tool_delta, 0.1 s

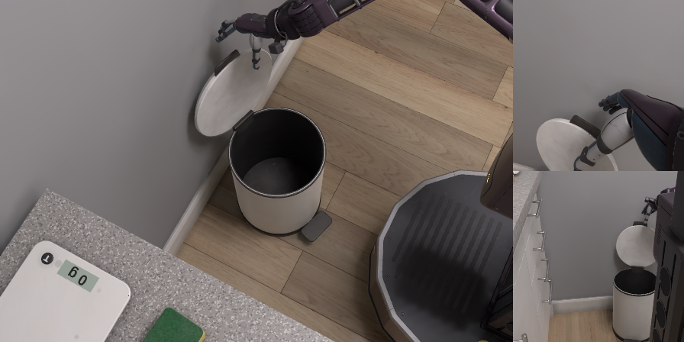R -96 1218 766, -37 91 -21, -77 -17 62, 81, tips 13 -10 103, 18 89 104, 3 90 105, -11 90 102, -24 88 86. Camera 1868, -4 93 37, 100 5 0

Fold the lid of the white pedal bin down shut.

R498509502498503501500t500500500r500500500
